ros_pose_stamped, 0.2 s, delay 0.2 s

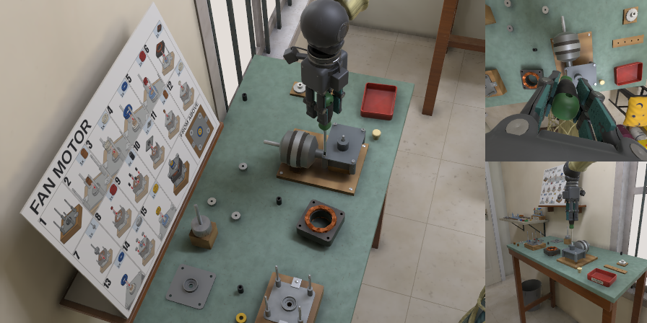R 684 -71 242, 0 0 -100, -43 -90 0, 31. Camera 446 786 1278, 27 -53 -80, -93 -34 -9
pose: {position: {x: 0.6840, y: -0.0711, z: 0.2421}, orientation: {x: -0.975, y: 0.220, z: 0.003, w: 0.001}}
gripper: {position: 0.0306}

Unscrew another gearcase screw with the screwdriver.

pose: {position: {x: 0.6840, y: -0.0698, z: 0.2399}, orientation: {x: -0.981, y: -0.192, z: 0.006, w: 0.001}}
gripper: {position: 0.0197}
